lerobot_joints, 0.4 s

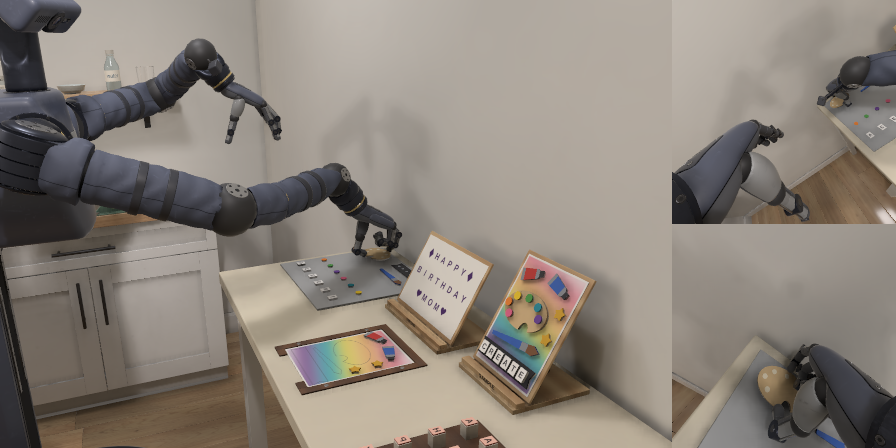R joints 68 5 -66 49 35 -61 43, 735 -36 12, 0 0 -100, 100 5 0, 32, tips 15 14 109, 16 79 109, 6 43 70, -10 40 62, -21 39 56. L joints 98 49 -71 120 72 -96 67, 499 168 279, 0 0 -100, -100 0 0, 96, tips 15 12 123, 21 -106 124, 4 -106 125, -13 -107 122, -28 -104 102. Torso joints 634. Camera 254 -1282 495, 28 91 -29, 95 -30 -4
{"right_j1.pos": 67.5, "right_j2.pos": 5.3, "right_j3.pos": -66.4, "right_j4.pos": 49.2, "right_j5.pos": 35.2, "right_j6.pos": -61.4, "right_j7.pos": 42.6, "right_grip.pos": 34, "right_thumb_x.pos": 15.3, "right_thumb_y.pos": 13.9, "right_thumb_z.pos": 109.3, "right_index_x.pos": 15.8, "right_index_y.pos": 79.0, "right_index_z.pos": 108.7, "right_middle_x.pos": 6.0, "right_middle_y.pos": 43.4, "right_middle_z.pos": 70.0, "right_ring_x.pos": -9.7, "right_ring_y.pos": 40.1, "right_ring_z.pos": 61.9, "right_little_x.pos": -21.3, "right_little_y.pos": 39.5, "right_little_z.pos": 55.8, "left_j1.pos": 97.6, "left_j2.pos": 48.6, "left_j3.pos": -71.1, "left_j4.pos": 119.9, "left_j5.pos": 71.6, "left_j6.pos": -96.0, "left_j7.pos": 67.1, "left_grip.pos": 100, "left_thumb_x.pos": 15.1, "left_thumb_y.pos": 12.0, "left_thumb_z.pos": 123.1, "left_index_x.pos": 21.1, "left_index_y.pos": -105.7, "left_index_z.pos": 124.2, "left_middle_x.pos": 4.0, "left_middle_y.pos": -106.2, "left_middle_z.pos": 125.3, "left_ring_x.pos": -12.5, "left_ring_y.pos": -106.9, "left_ring_z.pos": 121.6, "left_little_x.pos": -28.1, "left_little_y.pos": -104.4, "left_little_z.pos": 102.2, "t1.pos": 633.8}

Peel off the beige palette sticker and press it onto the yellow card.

{"right_j1.pos": 67.7, "right_j2.pos": 5.4, "right_j3.pos": -66.3, "right_j4.pos": 49.3, "right_j5.pos": 35.3, "right_j6.pos": -61.5, "right_j7.pos": 42.5, "right_grip.pos": 18, "right_thumb_x.pos": 16.3, "right_thumb_y.pos": 20.9, "right_thumb_z.pos": 108.3, "right_index_x.pos": 16.8, "right_index_y.pos": 73.0, "right_index_z.pos": 107.7, "right_middle_x.pos": 6.0, "right_middle_y.pos": 43.9, "right_middle_z.pos": 66.3, "right_ring_x.pos": -9.7, "right_ring_y.pos": 41.7, "right_ring_z.pos": 58.8, "right_little_x.pos": -21.3, "right_little_y.pos": 40.5, "right_little_z.pos": 53.7, "left_j1.pos": 97.6, "left_j2.pos": 48.6, "left_j3.pos": -71.1, "left_j4.pos": 119.9, "left_j5.pos": 71.6, "left_j6.pos": -96.0, "left_j7.pos": 67.2, "left_grip.pos": 100, "left_thumb_x.pos": 15.1, "left_thumb_y.pos": 12.0, "left_thumb_z.pos": 123.1, "left_index_x.pos": 21.1, "left_index_y.pos": -105.7, "left_index_z.pos": 124.2, "left_middle_x.pos": 4.0, "left_middle_y.pos": -106.2, "left_middle_z.pos": 125.3, "left_ring_x.pos": -12.5, "left_ring_y.pos": -106.9, "left_ring_z.pos": 121.6, "left_little_x.pos": -28.1, "left_little_y.pos": -104.4, "left_little_z.pos": 102.2, "t1.pos": 633.9}
